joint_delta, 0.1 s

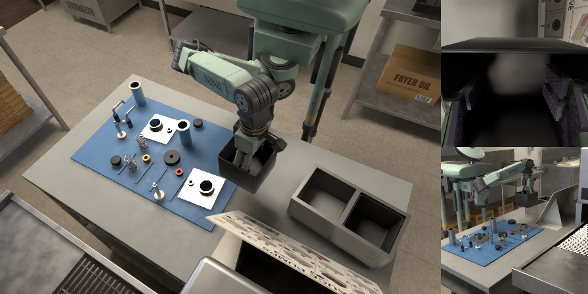R joints 47 120 -65 100 -55 107 -20, 628 95 1101, 0 -1 -100, 100 -8 0, 78. Torso joints 615. Base. Camera 1031 275 1774, -49 -33 -81, -50 86 -5

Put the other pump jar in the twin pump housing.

R429504496497503496569503 B500500500
